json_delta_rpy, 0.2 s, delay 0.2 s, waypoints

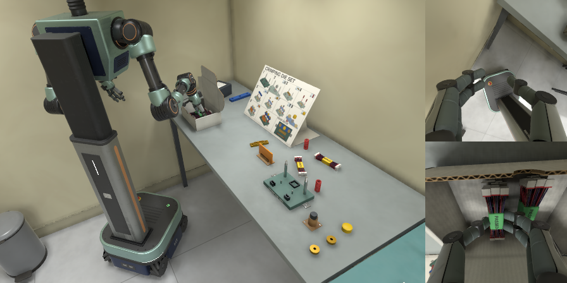R 359 -354 50, 21 -21 -95, 71 71 0, 20, tips 0 -18 145, 12 19 146, -12 19 147. L 328 161 125, 25 -30 -92, -31 -92 22, 38, tips 0 28 145, 12 -27 147, -12 -27 146. Base. Camera -941 -923 815, 77 31 -56, 32 -94 -9

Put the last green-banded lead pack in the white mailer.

{"right": {"position": {"x": -0.6, "y": 0.3, "z": -3.9}, "rotation": {"roll": 0.0, "pitch": -0.1, "yaw": 0.0}, "grip": 0.05, "thumb": {"thumb_x": 0.0, "thumb_y": 15.9, "thumb_z": -5.9}, "index": {"index_x": 0.0, "index_y": -11.8, "index_z": -3.9}, "middle": {"middle_x": 0.0, "middle_y": -13.6, "middle_z": -4.4}}, "left": {"position": {"x": 0.1, "y": -0.2, "z": 0.0}, "grip": 0.31, "thumb": {"thumb_x": 0.0, "thumb_y": 0.3, "thumb_z": -0.4}, "index": {"index_x": 0.0, "index_y": -0.8, "index_z": -0.1}, "middle": {"middle_x": 0.0, "middle_y": -0.3, "middle_z": 0.0}}, "base": {"forward": 0.1, "left": 0.3, "turn_left": 0.0}}
